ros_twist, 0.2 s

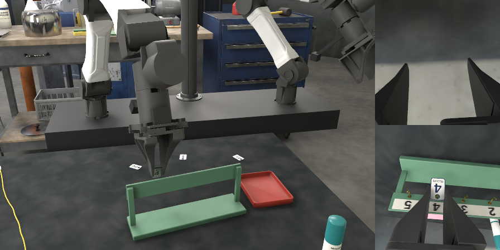R 490 -169 86, 39 5 -92, -15 99 -1, 17. L 256 418 168, 61 33 -72, -54 84 -7, 75. Camera 1062 -222 425, -90 18 -40, 19 98 0

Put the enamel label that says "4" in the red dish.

right_twist: {linear: {x: -0.005, y: -0.001, z: -0.001}, angular: {x: 0.00, y: 0.02, z: 0.00}}
right_gripper: {position: 0.015}
left_twist: {linear: {x: 0.000, y: 0.000, z: 0.000}, angular: {x: 0.00, y: 0.00, z: 0.00}}
left_gripper: {position: 0.075}
